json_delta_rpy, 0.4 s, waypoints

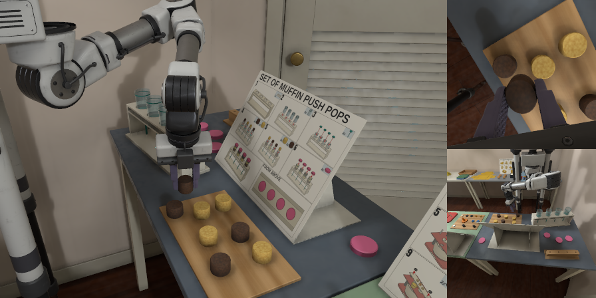R 454 -180 112, 7 19 -98, 94 -34 0, 33. Base. Camera 187 -840 550, 43 78 -45, 88 -48 0

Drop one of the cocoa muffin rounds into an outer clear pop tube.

{"arm": {"position": {"x": 36.7, "y": 69.1, "z": 57.2}, "rotation": {"roll": 0.2, "pitch": -0.3, "yaw": 4.7}, "grip": 0.27}, "base": {"forward": -0.1, "left": -0.2, "turn_left": 0.0}}
